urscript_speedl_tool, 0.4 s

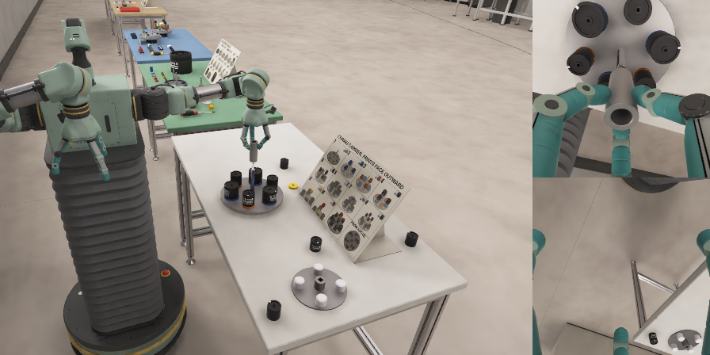R -462 545 926, 0 100 0, 93 0 37, 142, tips 0 -82 147, 71 41 147, -71 41 147. L -13 634 1280, 1 100 0, 95 -1 -30, 24, tips 0 20 146, 17 -10 146, -18 -10 146. Base. Camera 866, 3 52 86, 100 -5 0

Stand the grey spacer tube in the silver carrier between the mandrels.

speedl(in_tool([0.000, 0.000, 0.000, 0.00, 0.00, 0.00]), a=5) # right
rq_move(0) # right
set_thumb([0.000, 0.000, 0.000]) # right
set_index([0.000, 0.000, 0.000]) # right
set_middle([0.000, 0.000, 0.000]) # right
speedl(in_tool([-0.001, -0.002, 0.075, 0.00, 0.00, 0.00]), a=5) # left
rq_move(239) # left
set_thumb([0.000, 0.000, 0.000]) # left
set_index([0.000, 0.000, 0.000]) # left
set_middle([0.000, 0.000, 0.000]) # left
set_base([0.000, 0.000, 0.000])
